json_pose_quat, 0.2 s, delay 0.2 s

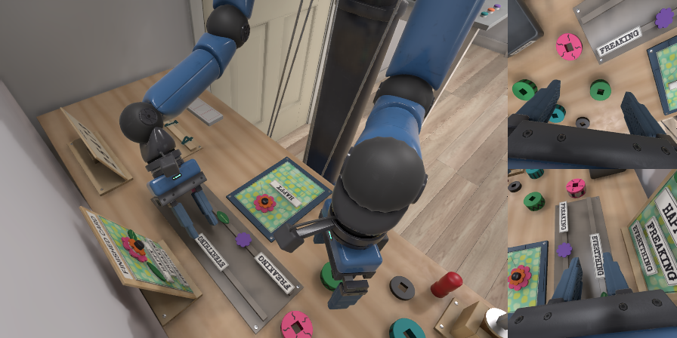R 553 76 60, 7 73 -68, 99 -10 -1, 34. L 482 310 118, 1 0 -100, -69 -73 0, 94. Camera 709 342 556, -50 -44 -74, -68 73 3
{"right": {"position": [0.553, 0.076, 0.060], "rotation": [0.269, -0.682, -0.613, -0.294], "gripper": 0.034}, "left": {"position": [0.482, 0.310, 0.118], "rotation": [0.001, -0.929, 0.369, -0.003], "gripper": 0.094}}

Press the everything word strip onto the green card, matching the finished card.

{"right": {"position": [0.561, 0.076, 0.061], "rotation": [0.267, -0.683, -0.613, -0.294]}, "left": {"position": [0.481, 0.310, 0.119]}}
